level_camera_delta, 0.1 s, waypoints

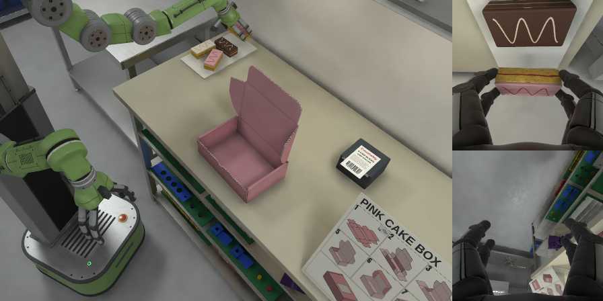R -275 911 482, 22 97 -11, 44 0 90, 120, tips 18 -68 147, 18 68 147, -18 68 147, -18 -68 147. L 72 994 1412, 40 85 34, -65 0 76, 95, tips 18 57 147, 18 -54 146, -18 -55 147, -18 57 147. Base. Camera 1958, 2 79 61, 100 -2 0

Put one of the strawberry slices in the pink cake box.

R500500499500500500501t500500500i500500500m500500500r500500500 L488467467500501500485t500491501i500514501m500512501r500489501 B500500499
